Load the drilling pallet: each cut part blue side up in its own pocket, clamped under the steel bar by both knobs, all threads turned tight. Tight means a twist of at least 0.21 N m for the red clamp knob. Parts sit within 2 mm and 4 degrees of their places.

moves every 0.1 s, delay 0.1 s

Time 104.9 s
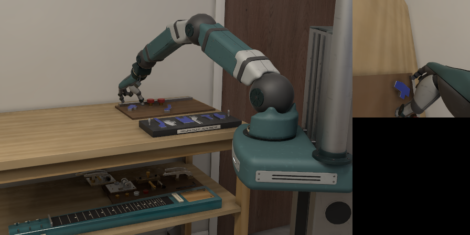C515 R455603694518593532414499551055t515499624i515595625m506543574e518524596

R501499501495514511500
R501499501496514511500
R501500501496515511500
R502499501497515511500
R502499501498515511500
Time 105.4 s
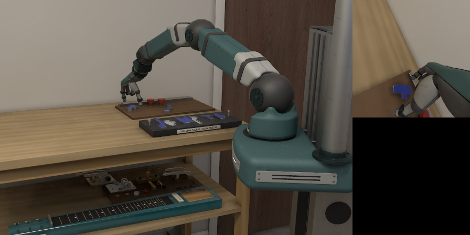C515 R454603694510599511430499572055t515499624i515595625m506543574e518528598

R502499501498515511500
R502500500499515511500
R502501500499515511500
R502500500500515511500
R502499500501515511500
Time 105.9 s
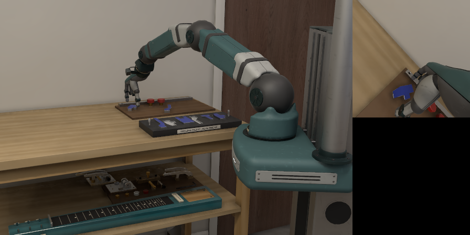C515 R455603694495600498453499588055t515499624i515595625m506543574e520528599

R502499500502515511500
R502500499502515512500
R502501499502515512500
R502501499503514512500
R501500499504514511500
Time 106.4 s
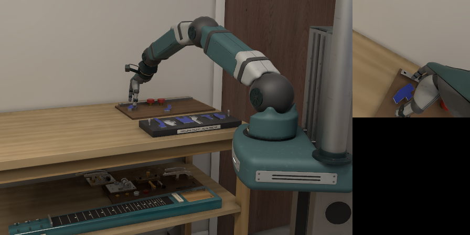C515 R455603694475597495478499598055t515499624i515595625m506543574e521524598

R501501498505513512500
R502501498505513512500
R502502498506513512500
R502503499507512512500
R501503498508512512500
